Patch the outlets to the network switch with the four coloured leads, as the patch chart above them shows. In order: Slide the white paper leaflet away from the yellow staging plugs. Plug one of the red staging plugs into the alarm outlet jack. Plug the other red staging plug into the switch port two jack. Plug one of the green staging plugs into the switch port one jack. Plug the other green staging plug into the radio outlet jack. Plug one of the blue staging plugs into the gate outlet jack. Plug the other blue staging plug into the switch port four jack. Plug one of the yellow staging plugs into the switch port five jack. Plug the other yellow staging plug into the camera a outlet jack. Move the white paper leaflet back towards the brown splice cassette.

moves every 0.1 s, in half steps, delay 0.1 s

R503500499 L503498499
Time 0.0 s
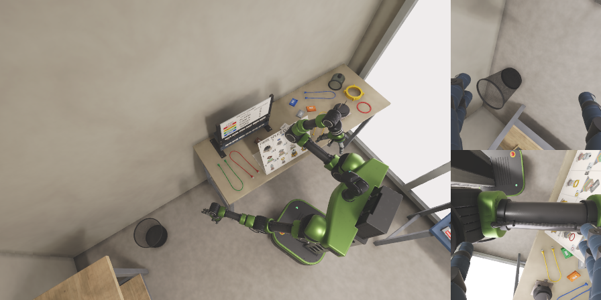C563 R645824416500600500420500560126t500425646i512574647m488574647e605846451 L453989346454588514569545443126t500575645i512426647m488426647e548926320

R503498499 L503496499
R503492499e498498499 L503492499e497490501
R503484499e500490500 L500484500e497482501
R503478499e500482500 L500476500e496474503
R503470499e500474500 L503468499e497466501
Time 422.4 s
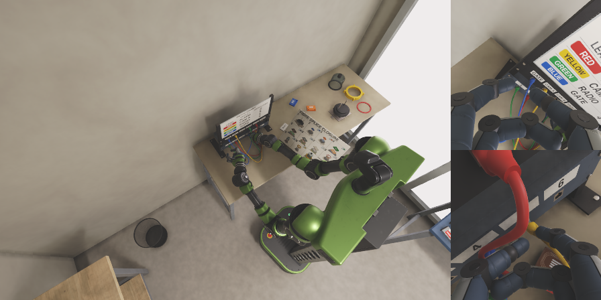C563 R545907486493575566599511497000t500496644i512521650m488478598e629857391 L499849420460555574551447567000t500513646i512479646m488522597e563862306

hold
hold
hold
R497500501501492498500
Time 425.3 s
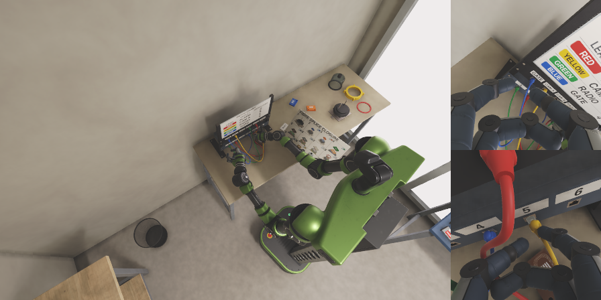C563 R547907485467575557593515534000t500495644i512523651m488478598e635858392 L499849420460555574551447567000t500513646i512479646m488522597e563862306

R491496500498498504500
hold
hold
hold
R491496500500496504500
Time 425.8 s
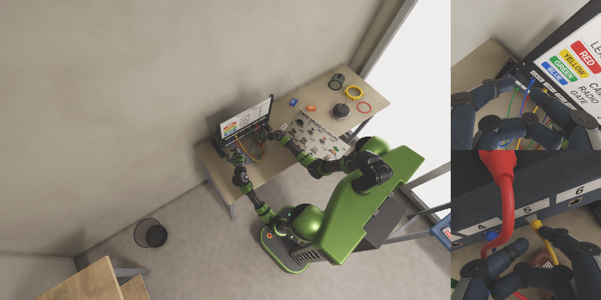C563 R546906485466575556593517533000t500495644i512524651m488478598e635858392 L499849420460555574551447567000t500513646i512479646m488522597e563862306

R488496501499496506500
R488496501497496505500
R488496501497498505500
R488496501
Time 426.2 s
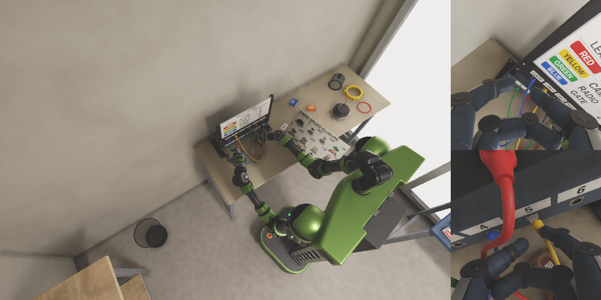C563 R546906485464575555592520533000t500495644i512526651m488478598e635858392 L499849420460555574551447567000t500513646i512479646m488522597e563862306

hold
hold
hold
Ri500505496
Ri500512496
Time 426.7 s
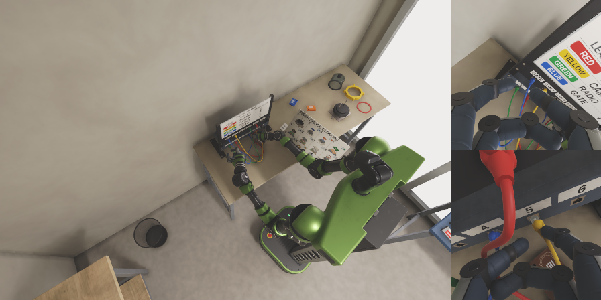C563 R546906485464575555592521532000t500495644i512527651m488478598e635858392 L499849420460555574551447567000t500513646i512479646m488522597e563862306

Ri500512495
Ri500507495
Ri500501496
Ri500500497
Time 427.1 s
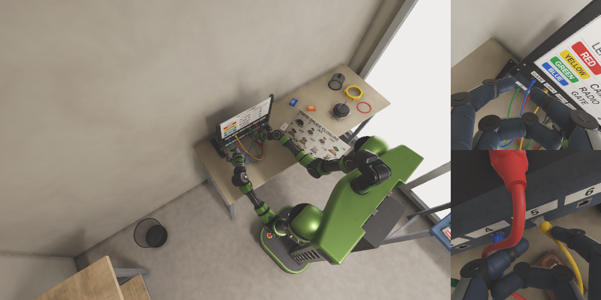C563 R544906485463575555592521534000t500495644i512538646m488478598e635858393 L499850420460555574551447567000t500513646i512479646m488522597e563862306

Ri500501498
hold
Rt500499500i500501499
Rt500498501
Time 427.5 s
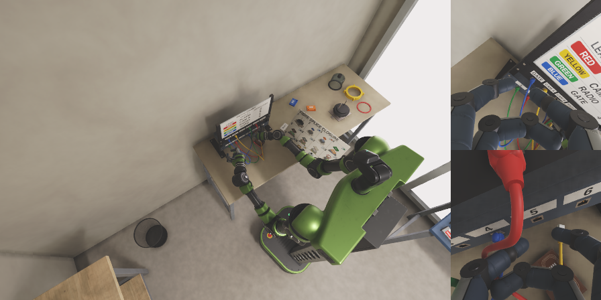C563 R544906485462575555592521534000t500495644i512538643m488478598e635858393 L499850420460555574551447567000t500513646i512479646m488522597e563862306

hold
Rt500498501
hold
hold
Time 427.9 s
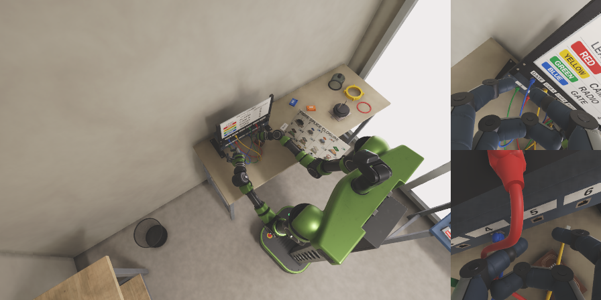C563 R544906485462575555592521534000t500494645i512538642m488478598e635858393 L499850420460555574551447567000t500513646i512479646m488522597e563862306

hold
hold
hold
hold
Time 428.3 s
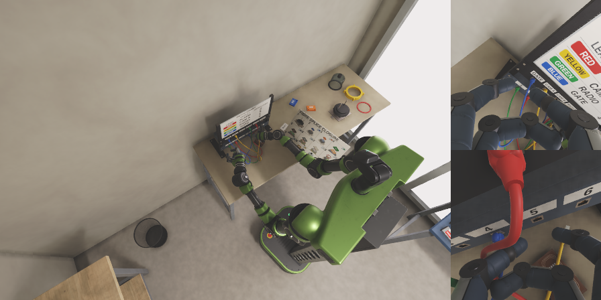C563 R544906485462575555592521534000t500493645i512539642m488478598e635858393 L499850420460555574551447567000t500513646i512479646m488522597e563862306

hold
hold
hold
R504498495
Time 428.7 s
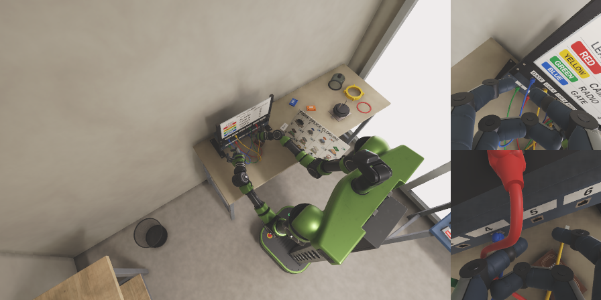C563 R544906485462575555592521534000t500493645i512539642m488478598e635858393 L499850420460555574551447567000t500513646i512479646m488522597e563862306

R512496493
R520496490500504500500
R527496491501510498500
R532496493502518496500
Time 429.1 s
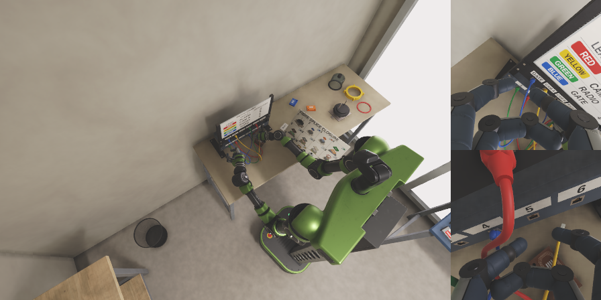C563 R546906484463575555592521534000t500493645i512539642m488478598e636859392 L499850420460555574551447567000t500513646i512479646m488522597e563862306

R535498497503526493500
R534500499504532491500
R530500503504536491500
R527500504504536491500
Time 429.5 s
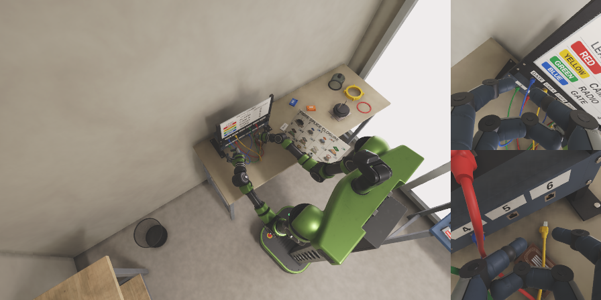C563 R552906484474575560596517520000t500493645i512539642m488478598e639860387 L499849420460555574551447567000t500513646i512479646m488522597e563862306

R522498504503532493500
R516498503503524495500
R513498502502516496500
hold
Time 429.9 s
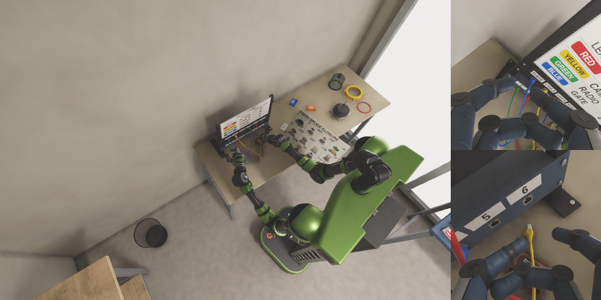C563 R557906485491575566599512500000t500493645i512539642m488478598e639861385 L499850420460555574551447567000t500513646i512479646m488522597e563862306

hold
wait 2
Rt500495501i500486503
Ri500486504
Ri500486503
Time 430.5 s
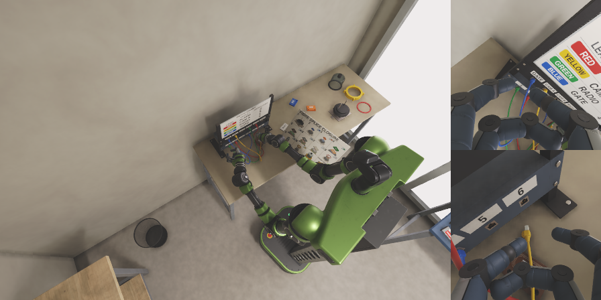C563 R557906485493575566599512498000t500492645i512537643m488478598e638861385 L499850420460555574551447567000t500513646i512479646m488522597e563862306

Rt500498500i500491502
hold
hold
hold
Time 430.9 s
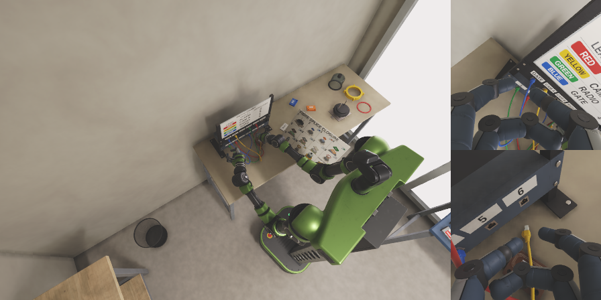C563 R557906485493575566599512498000t500488646i512523647m488478598e638861385 L499850420460555574551447567000t500513646i512479646m488522597e563862306

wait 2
R500500500500500504500
R498504504498500508500
R495508506498498514500
R492510507498496519500
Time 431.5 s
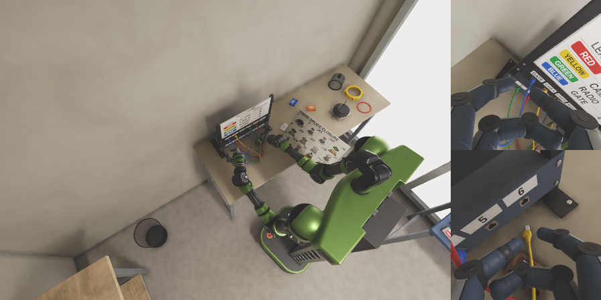C563 R557906486492575566599513498000t500488646i512522647m488478598e639861385 L499850420460555574551447567000t500513646i512479646m488522597e563862306

R491512509498496523500
R491514509497496525500
R493514510497496525500
R491512509497496525500
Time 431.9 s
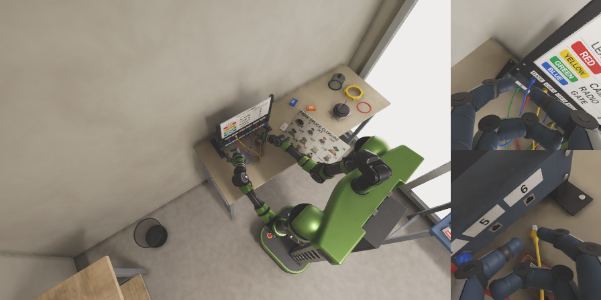C563 R555909487480574564596526500000t500488646i512522647m488478598e639861386 L499850420460555574551447567000t500513646i512479646m488522597e563862306

R490512511497496525500
R490512511497496525500
R490512511497498525500
R493512510495498524500
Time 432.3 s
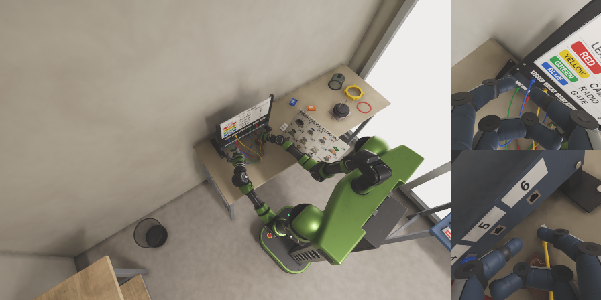C563 R553911489469572562592539501000t500488646i512522647m488478598e639860388 L499850420460555574551447567000t500513646i512479646m488522597e563862306

R493510505497498521500
R496506505498498517500
hold
hold
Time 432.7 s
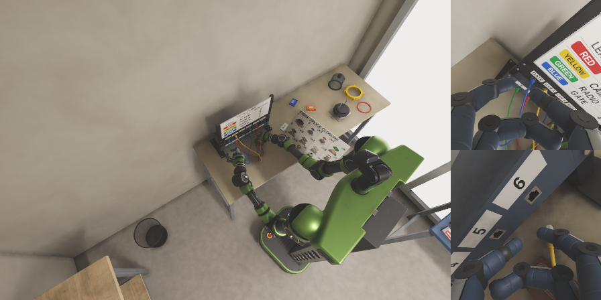C563 R551913491458568560586551501000t500488646i512522647m488478598e639860391 L499850420460555574551447567000t500513646i512479646m488522597e563862306

hold
hold
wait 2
R500506496
R501512494
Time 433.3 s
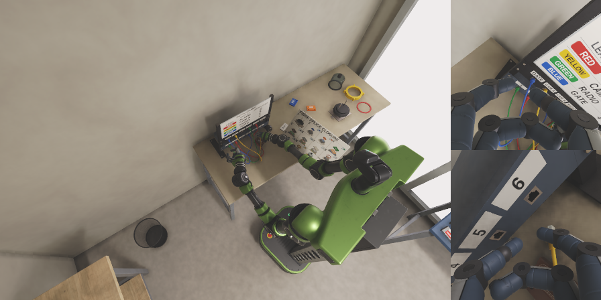C563 R551914491456567560584554502000t500488646i512522647m488478598e639859391 L499850420460555574551447567000t500513646i512479646m488522597e563862306

R501514494
R500512496
R501508498
R501504498
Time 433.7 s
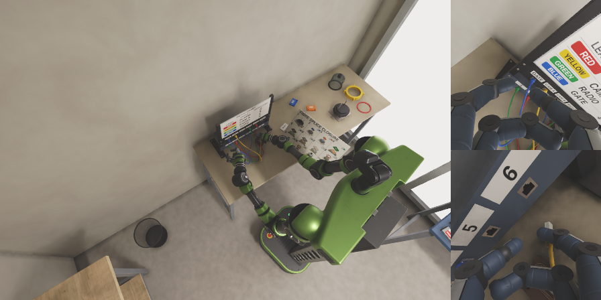C563 R551916491456567560584554502000t500488646i512521647m488478598e638859391 L499850420460555574551447567000t500513646i512479646m488522597e563862306

R504504497
R505502498i500502500
R508500497i500503500
R512498499i500505501
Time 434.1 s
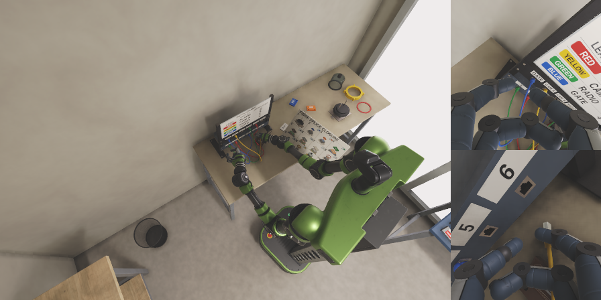C563 R551917491456567560584554502000t500488646i512519646m488478598e638859391 L499850420460555574551447567000t500513646i512479646m488522597e563862306

R514498498i500508502
R516498499i500509502
R517498497i500511503
R516500499i500511503
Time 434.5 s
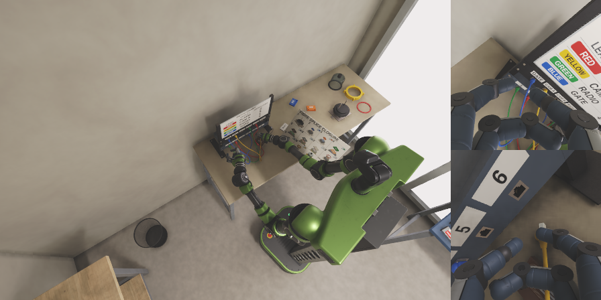C563 R553917491456567560584554502000t500488646i512521646m488478598e639860391 L499849420460555574551447567000t500513646i512479646m488522597e563862306

R516502499
R516504499i500506502
R516504499i500499500
R514500498i500493499
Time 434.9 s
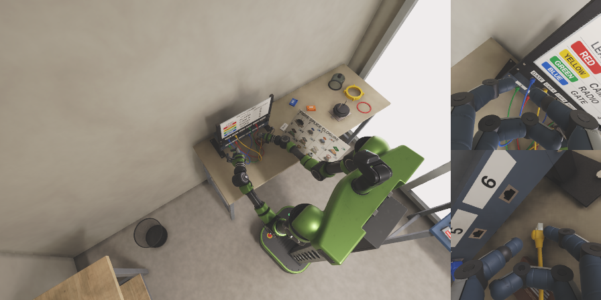C563 R556917491456567559584554502000t500488646i512530649m488478598e641860390 L499850420460555574551447567000t500513646i512479646m488522597e563862306

R514498498i500492498
R512492497
R510486498
R505482498
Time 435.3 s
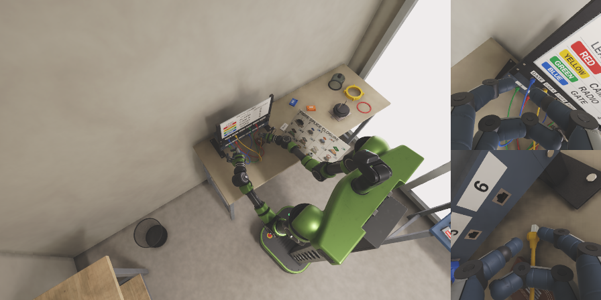C563 R559917490456567559584554502000t500488646i512522647m488478598e642861389 L499849420460555574551447567000t500513646i512479646m488522597e563862306

R504486491503502490500
R505490485506504483500
R504494478510506476500
R504498478510508476500
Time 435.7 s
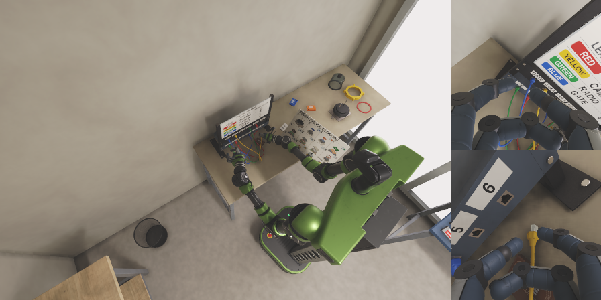C563 R560915489461569561588548501000t500488646i512522647m488478598e643861386 L499850420460555574551447567000t500513646i512479646m488522597e563862306

R504504478510508476500
R505508480510508478500
R502506487
R501502494503502493500
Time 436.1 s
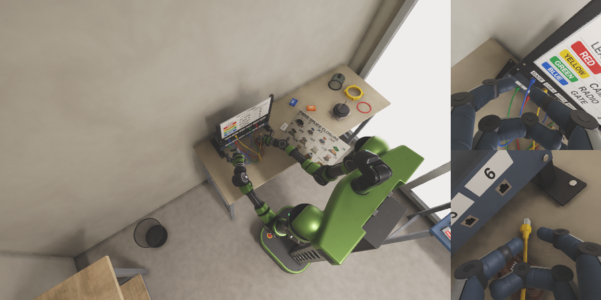C563 R560916486474569567594535500000t500488646i512522647m488478598e644862383 L499850420460555574551447567000t500513646i512479646m488522597e563862306

hold
hold
hold
R498496499503502504500
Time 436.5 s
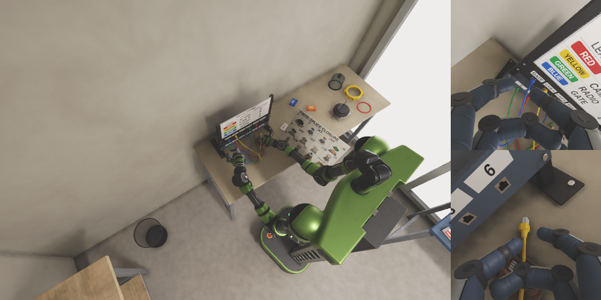C563 R560916485476570568594533500000t500488646i512522647m488478598e643862382 L499850420460555574551447567000t500513646i512479646m488522597e563862306

R496496503506504505500
R491496505510508507500
R488494507514514507500
R485494508515518505500
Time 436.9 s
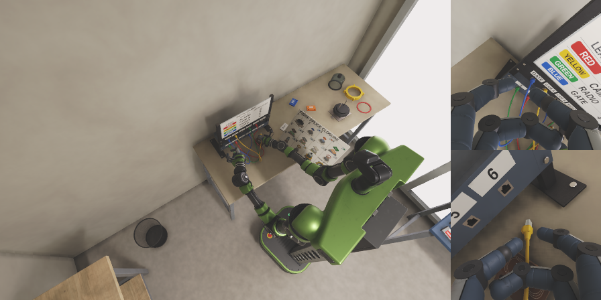C563 R559916486476566571593536498000t500488646i512522647m488478598e643862382 L499850420460555574551447567000t500513646i512479646m488522597e563862306

R485494508512520503500
R488496507507518499500
R488496506505514498500
R490494506505512498500
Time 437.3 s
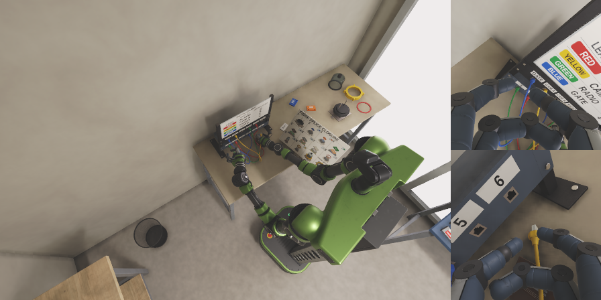C563 R557915488484561578592538490000t500488646i512522647m488478598e640861383 L499850420460555574551447567000t500513646i512479646m488522597e563862306

R491498505504512495500
R491502505500514491500
R488504506497516488500e465488521 Le500500500
R486502506494516484500
